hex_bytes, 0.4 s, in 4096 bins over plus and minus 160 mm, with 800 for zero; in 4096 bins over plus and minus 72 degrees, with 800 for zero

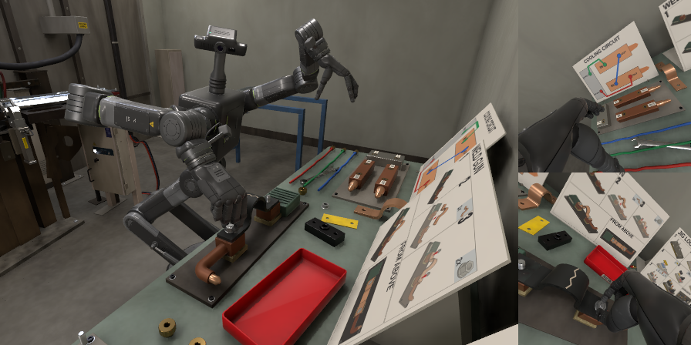R -59 355 533, 0 100 0, 79 0 -61, 4, tips 15 34 124, 15 61 125, 7 44 63, -10 42 57, -22 41 51. L 257 170 1020, 0 100 0, -96 0 28, 96, tips 15 12 123, 21 -106 124, 4 -106 125, -13 -107 122, -28 -104 102. Base. Camera 437, 0 40 92, 100 -1 0

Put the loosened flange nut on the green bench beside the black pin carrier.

8037FF7DC80180738CFFF8008008008008008008008008007F480C7F37FC80C7F3800800800800800800000800800800800800800800800800800800800800800800800800800
